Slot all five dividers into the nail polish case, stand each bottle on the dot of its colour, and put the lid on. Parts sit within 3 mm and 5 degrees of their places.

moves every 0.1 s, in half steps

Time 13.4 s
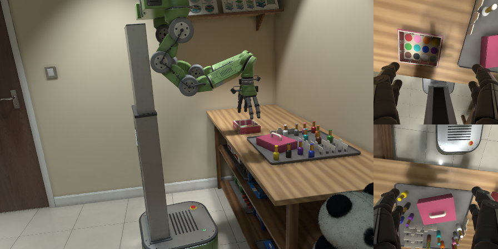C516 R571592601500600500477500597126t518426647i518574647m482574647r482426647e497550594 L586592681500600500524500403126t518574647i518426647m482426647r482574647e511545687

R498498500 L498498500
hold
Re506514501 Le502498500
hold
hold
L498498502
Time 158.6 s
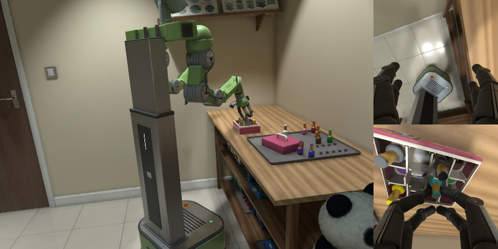C516 R591625704530595512465499594015t518486647i518516646m482508644r482492644e529574632 L509609777500600500597500477126t518574647i518426647m482426647r482574647e470567714

Rm500508502r500492502
Rt500496500i500502500m500508502r500492502
R498482499m500506502r500494502
R501460498m500504501r500496501
R522448486
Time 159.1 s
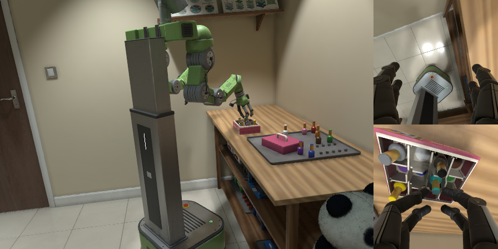C516 R591622704531594512465499594023t518481647i518519646m482518646r482482646e529573632 L509609777500600500597500477126t518574647i518426647m482426647r482574647e470567714

R548446468
R571462452m500501500r500499500
R585484442498498499500
R590496438
R590498438
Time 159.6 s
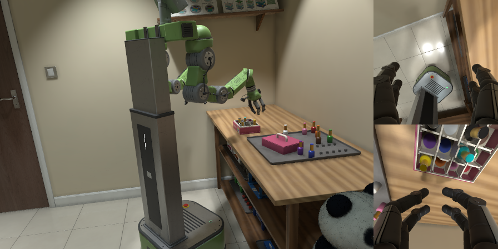C516 R609614692530595512464500593023t518480647i518519646m482519646r482481646e536570631 L509609777500600500597500477126t518574647i518426647m482426647r482574647e470567714

R590498438501498498500
R590500438
R590500438499498497500
R591498441
R591498441499498497500
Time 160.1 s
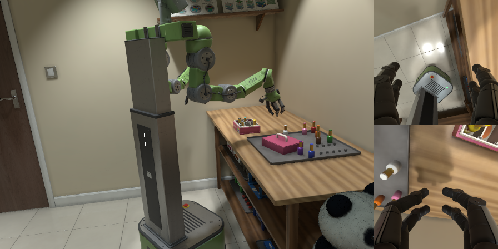C516 R633614676530594513463500593023t518480647i518519646m482519646r482481646e549569630 L509609777500600500597500477126t518574647i518426647m482426647r482574647e470567714

R589500440
R589500440
R589498440499498497500
R587498443
R579498447
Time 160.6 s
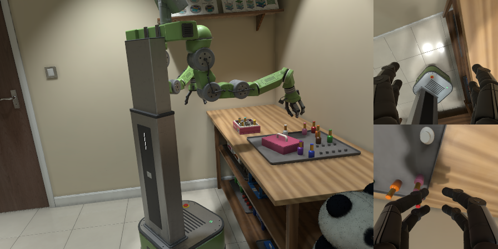C516 R657614660531594513461500592023t518480647i518519646m482519646r482481646e565564627 L509609777500600500597500477126t518574647i518426647m482426647r482574647e470567714

R562498458
R542498470501498498500
R520498485
R506496494
hold
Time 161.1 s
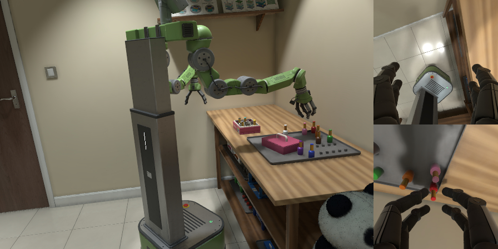C516 R668614653531594514460499592023t518480647i518519646m482519646r482481646e573560625 L509609777500600500597500477126t518574647i518426647m482426647r482574647e470567714

hold
hold
hold
hold
R496498502
hold
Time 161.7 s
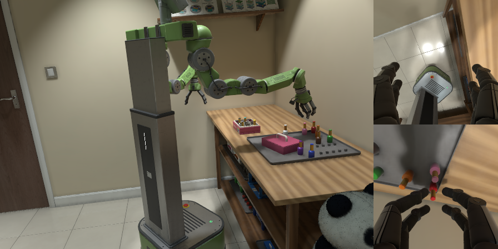C516 R668614653531594514460500592023t518480647i518519646m482519646r482481646e573560625 L509609777500600500597500477126t518574647i518426647m482426647r482574647e470567714

hold
hold
R498512499
R498526499
R497536498
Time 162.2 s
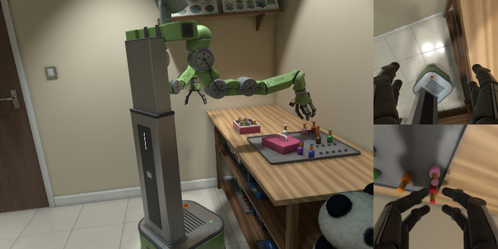C516 R668618653531594514460500592023t518480647i518519646m482519646r482481646e573561625 L509609777500600500597500477126t518574647i518426647m482426647r482574647e470567714

R497538498
R497534498498500499500
R498524499
R498512499
R498502499
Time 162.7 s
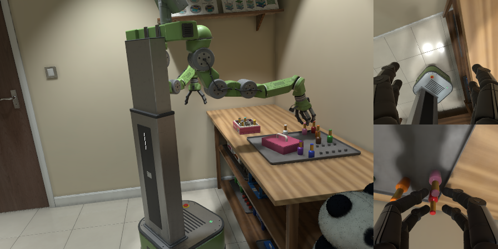C516 R668625653531594513460501592023t518480647i518519646m482519646r482481646e573564625 L509609777500600500597500477126t518574647i518426647m482426647r482574647e470567714

hold
hold
R498500499t500503500i500498500m500498500r500502500
Rt500505500i500496500m500496500r500504500
R500500500502500501500i500496500
R499500502t500505500i500496500m500496500r500504500
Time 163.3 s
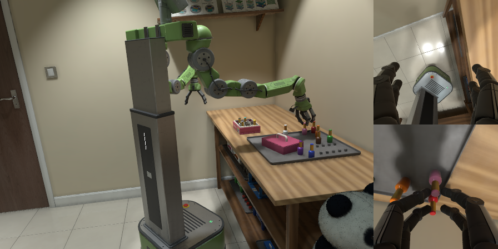C516 R668625653531594514460500592015t518485647i518516646m482516646r482484646e573564625 L509609777500600500597500477126t518574647i518426647m482426647r482574647e470567714

Rt500505500i500496500m500496500r500504500
Ri500496500m500496500r500504500
Rt500501500i500499500m500500501r500501500
Rt500505498i500492497m500495498r500505498
R498496499t501509496i500486494m500489495r500511495
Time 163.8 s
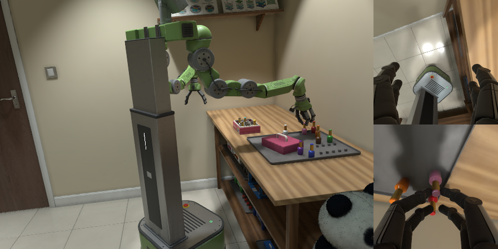C516 R668625653531594514460500592011t518487647i518514647m482511646r482489645e573564625 L509609777500600500597500477126t518574647i518426647m482426647r482574647e470567714

R498480499t501512494i500483492m500485493r500514493
R498456499i500484493m500489495r500510495
R497426498t500512495i500483493m500491496r500509496
R493408503
R473412518500502500500
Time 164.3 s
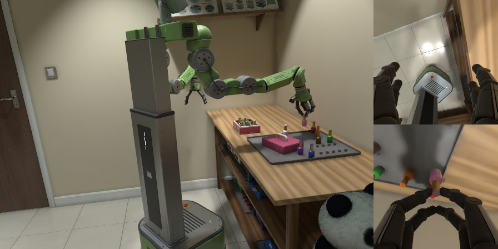C516 R667610654531594514460500592009t519488646i518514646m482506643r482494643e573559625 L509609777500600500597500477126t518574647i518426647m482426647r482574647e470567714

R449432536
R429460551500502500500
R419482559
R414496563
R413500564499502502500
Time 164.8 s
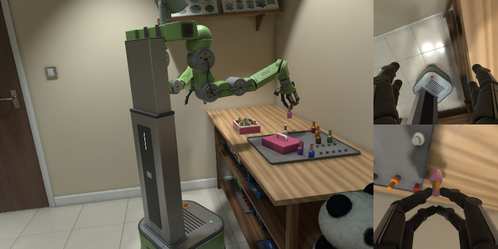C516 R648602668532594513461500592009t519488646i518514646m482506643r482494643e560561629 L509609777500600500597500477126t518574647i518426647m482426647r482574647e470567714

R413502564
R413500564502502501500
R413500564502502501500
R413500564
R413500564499502502500
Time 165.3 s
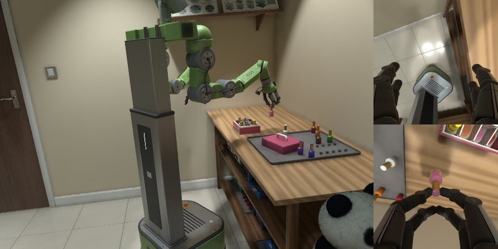C516 R626602686533594513463500593009t519488646i518514646m482506643r482494643e547564633 L509609777500600500597500477126t518574647i518426647m482426647r482574647e470567714

R414502563
R415502561502502501500
R415502561502502501500
R423508557i501483493
R433518549501502503500i501483493
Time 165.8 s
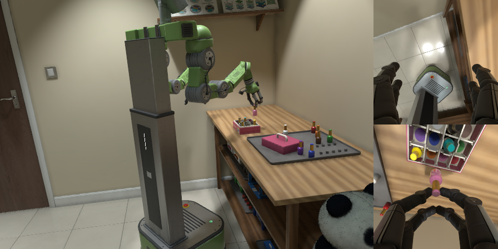C516 R604604702533594512465500594009t519488646i518514646m482506643r482494643e537564636 L509609777500600500597500477126t518574647i518426647m482426647r482574647e470567714

R455524530i502483493
R475524515i502483493
R492516504i502483493
R498506499i502483493
Rt499512495i502483493
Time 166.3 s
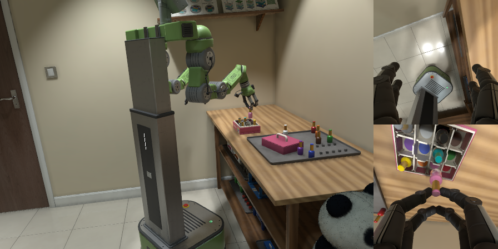C516 R600608705532594512466500594009t519488646i518514646m482506643r482494643e535565637 L509609777500600500597500477126t518574647i518426647m482426647r482574647e470567714

Ri502483493
Ri502483493
Rt500512495i502483493
R501498496i502483493
Ri502483493
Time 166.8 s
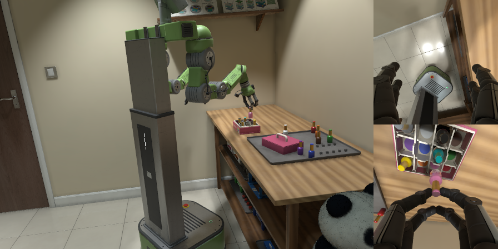C516 R600608705532594512466500594009t518488646i518514646m482506643r482494643e535565637 L509609777500600500597500477126t518574647i518426647m482426647r482574647e470567714

Ri502483493
Ri502483493
Ri502483493
Ri502483493
R501508498i502483493
R501528498499500502500i502483493
R502548497i502483493
R501562498i502483493
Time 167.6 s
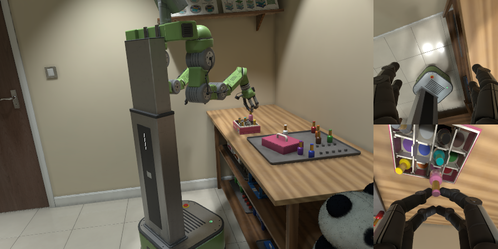C516 R600614705531594511466500594009t518488646i518514646m482506643r482494643e535567637 L509609777500600500597500477126t518574647i518426647m482426647r482574647e470567714

R499558497i502483493
R498548496i502483493
R499530497i502483493
R498514499i502483493
R498500499i502483493
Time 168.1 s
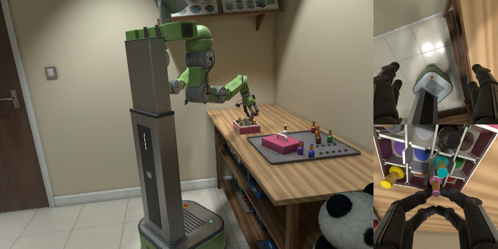C516 R601625705531594511466500594009t518488646i518514646m482506643r482494643e535571636 L509609777500600500597500477126t518574647i518426647m482426647r482574647e470567714

Ri502483493
Ri502483493
Ri502483493
Rt500509496i501487495m500494497r500506497
R498502499t500503499i501495499m500498499r500502499
Rt500499500i500501500m500501500r500499500
Rt500499500m500501500r500499500
Rt500498500i500502500m500502500r500498500
Rt500498500i500502500m500502500r500498500
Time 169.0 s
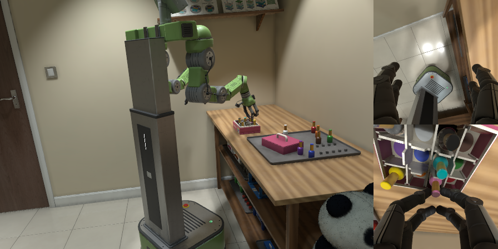C516 R600625705531594511466500594013t518486647i518515646m482508644r482492643e535571636 L509609777500600500597500477126t518574647i518426647m482426647r482574647e470567714

Rt500494500i500506500m500506501r500494501
Ri500505500m500508502r500492502
R499498497i500502500m500508502r500492502
R499494497m500506502r500494502
R499476497m500504501r500496501
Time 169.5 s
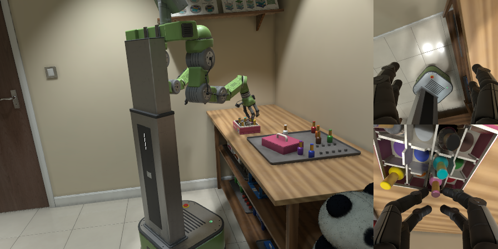C516 R600625705531594511466500594023t518480647i518520646m482516646r482484646e535571636 L509609777500600500597500477126t518574647i518426647m482426647r482574647e470567714

R503456492m500503501r500497501
R520446470500496500500
R540450445500492500500
R556468424500488500500
R563488414500488500500
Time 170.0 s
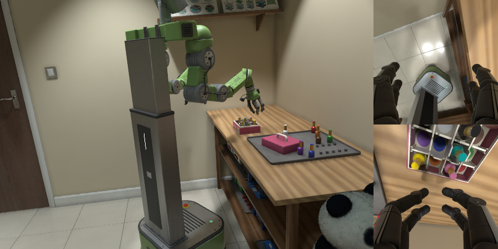C516 R608614695531594513461500592023t518480647i518519646m482519647r482481646e536569632 L509609777500600500597500477126t518574647i518426647m482426647r482574647e470567714

R567498412500490500500
R565500414498490499500
R564500413498490499500
R564500413499490497500
R565498411501490498500
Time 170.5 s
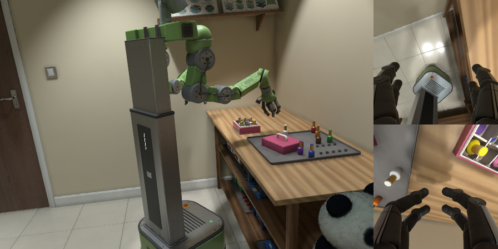C516 R625614672529594516452500588023t518480647i518519646m482519647r482481646e541570625 L509609777500600500597500477126t518574647i518426647m482426647r482574647e470567714

R565498411500490500500
R564500413498488499500
R564500413499488497500
R565500411499490497500
R565498411500490500500
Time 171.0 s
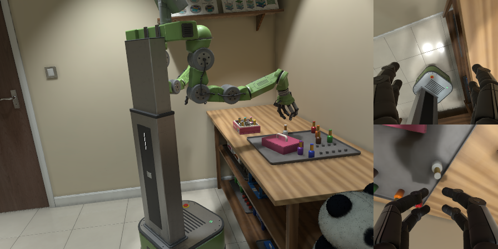C516 R643614649528594520443500582023t518480647i518519646m482519647r482481646e551569619 L509609777500600500597500477126t518574647i518426647m482426647r482574647e470567714

R564498413500490500500
R564498413498490499500
R564498413499490497500
R563498414499490497500
R558498418499490497500
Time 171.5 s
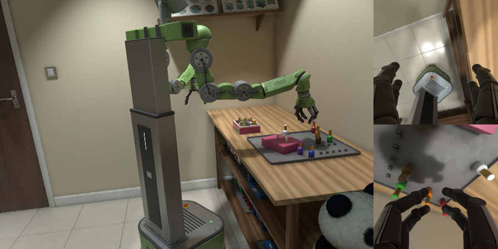C516 R660614626525594522435499576023t518480647i518519646m482519647r482481646e567563611 L509609777500600500597500477126t518574647i518426647m482426647r482574647e470567714

R552498427498492499500
R539498446498494499500
R525498466
R510498485
R501496496
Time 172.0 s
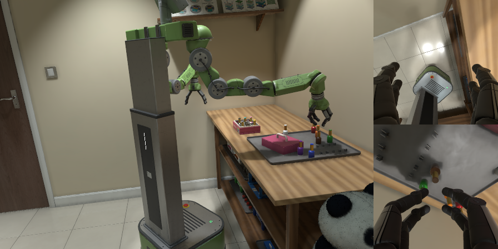C516 R669614613524594524431500573023t518480647i518519646m482519647r482481646e577558605 L509608777500600500597500477126t518574647i518426647m482426647r482574647e470567714

hold
hold
hold
hold
hold
R496498502
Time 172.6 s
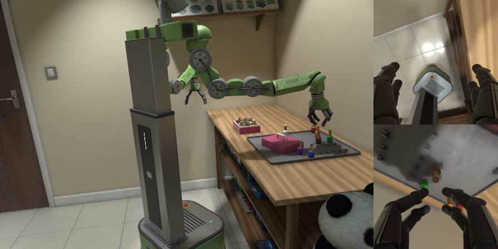C516 R669614613525594523431500573023t518480647i518519646m482519647r482481646e577558605 L509609777500600500597500477126t518574647i518426647m482426647r482574647e470567714

hold
R496498502
hold
hold
R498510499500498500500
R498524499
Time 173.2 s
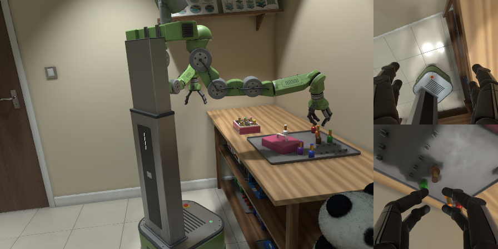C516 R669615614525594523431500572023t518480647i518519646m482519647r482481646e577559605 L509609777500600500597500477126t518574647i518426647m482426647r482574647e470567714

R497536501
R497538501501500498500
R497534501
R498524499
R498510499
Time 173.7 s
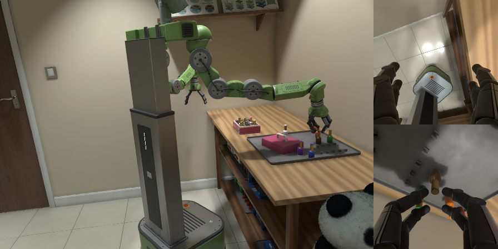C516 R669624614525594524431500572023t518480647i518519646m482519647r482481646e577562605 L509609777500600500597500477126t518574647i518426647m482426647r482574647e470567714

hold
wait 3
R497498501t500503500i500498500m500497500r500502500
R497500501t500506500i500496500m500495500r500505500
Ri500496500
R497500501t501506500i500496500m500495500r500505500
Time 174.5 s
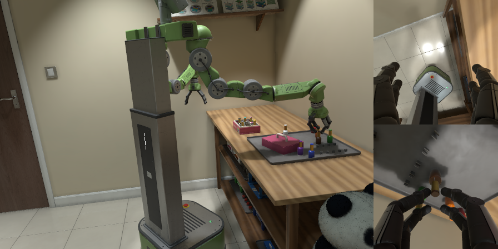C516 R669625614525594524431500572015t518485647i518516646m482515647r482484646e577563605 L509609777500600500597500477126t518574647i518426647m482426647r482574647e470567714

Ri500496500m500495500r500505500
Rt500501500i500498500
Rt500504498i500494498m500495498r500505498
Rt500509496i500488495m500490495r500510495
R497496501t500512495i500485494m500488494r500512494
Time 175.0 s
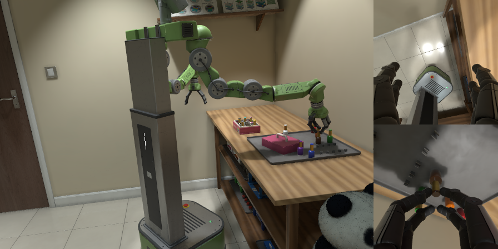C516 R669625614525594524431500572011t518487647i518514646m482508645r482492645e577563605 L509609777500600500597500477126t518574647i518426647m482426647r482574647e470567714

R497478501t500511495i500484493m500490495r500510495
R497452501t500512495i500483493m500490496r500509496
R497422501502500501500r500509496
R493404503
R474412524
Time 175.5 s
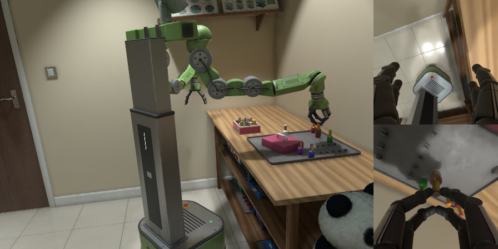C516 R669611614525594524431500572010t518489646i518514646m482505644r482494644e576557605 L509608777500600500597500477126t518574647i518426647m482426647r482574647e470567714

R452436550500498500500e464502524
R436464570
R426484581
R424496584501496503500
R422498583
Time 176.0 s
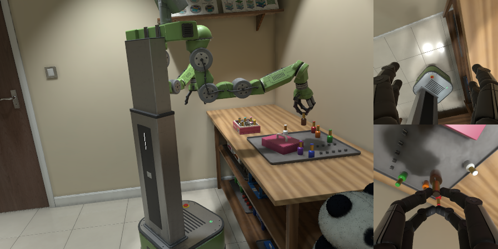C516 R653602631525594524430500571010t518489646i518514646m482505644r482494644e563561613 L509609777500600500597500477126t518574647i518426647m482426647r482574647e470567714

R423498581502496501500
R423500581
R425500582
R425500582499496502500
R422500583
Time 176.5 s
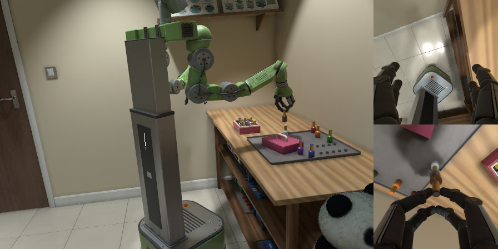C516 R634602653524594524428500570010t518489646i518514646m482505644r482494644e547565619 L509609777500600500597500477126t518574647i518426647m482426647r482574647e470567714

R423500581502496501500
R425500579
R425498579502496501500
R423498581
R426500581
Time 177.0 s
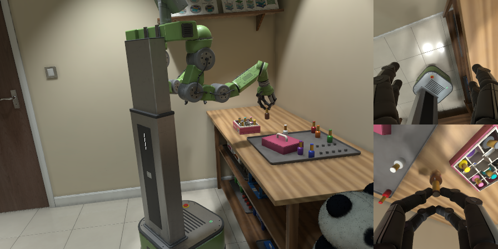C516 R615602675524594525427500568010t518489646i518514646m482505644r482494644e536567622 L509609777500600500597500477126t518574647i518426647m482426647r482574647e470567714

R426500581502498501500
R426498578502496501500i501482493
R425498579
R425498579502496501500
R426500581i501483493
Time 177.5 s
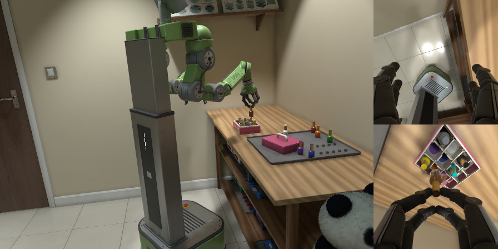C516 R595602696523594526425500566010t518488646i518514646m482505644r482494644e530566626 L509609777500600500597500477126t518574647i518426647m482426647r482574647e470567714

R429500577500496500500
R432508572t500511495i501483493
R440516561i501484493m500492496
R459524540502498501500i501484493
R479524520i501483493
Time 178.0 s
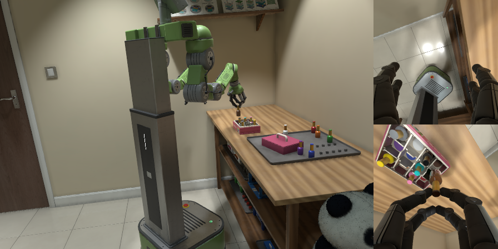C516 R579605714523594526424501565010t518488646i518514646m482505644r482494644e528566633 L509609777500600500597500477126t518574647i518426647m482426647r482574647e470567714

R491518506i501483493
Ri501483493
Ri502483493
Ri502483493
Ri502483493
Ri502483493
R501498496i502483493
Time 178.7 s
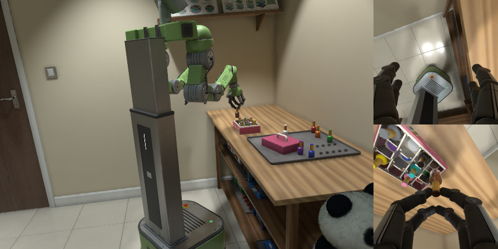C516 R578608715522594527424500565010t518488646i518514646m482505644r482494644e528567633 L509609777500600500597500477126t518574647i518426647m482426647r482574647e470567714

R502498494i502483493
Ri502483493
Ri502483493
Ri502483493
Ri502483493
R499510497i502483493
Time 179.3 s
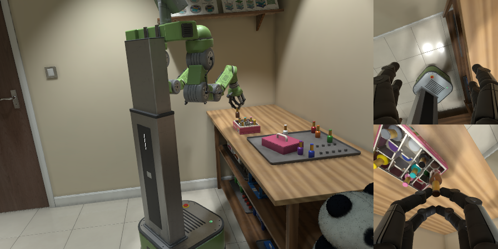C516 R579608715522594527424500565010t518488646i518514646m482505644r482494644e528567633 L509609777500600500597500477126t518574647i518426647m482426647r482574647e470567714

R501530498501498503500i502483493e503522499 Le502498501
R502550497i502483493
R501560498i502483493
R499558497i502483493
R499548497i502483493
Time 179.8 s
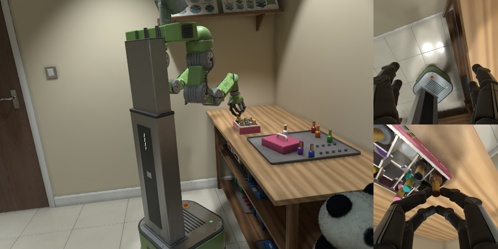C516 R579622715521594527423499564010t518488646i518514646m482505644r482494644e527573632 L509609777500600500597500477126t518574647i518426647m482426647r482574647e470567714

R498530499i502483493
R498512499i502483493
Ri502483493
Ri502483493m500491496
Ri502483492
Rt500505498i501491497m500496498r500505498
R499502497t501500500i500500501m500499500r500501500
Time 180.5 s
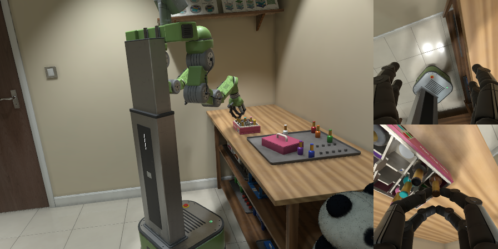C516 R579625715521594527423499564010t518488647i518514646m482506644r482494644e527575631 L509609777500600500597500477126t518574647i518426647m482426647r482574647e470567714

R499504497t500499500i500501500m500501500r500499500
Rt500499500i500502500m500501500r500498500
Rt500498500i500502500m500502500r500498500
Rt500497500i500502500m500503500r500497500
Rt500494500i500505500m500509501r500493501
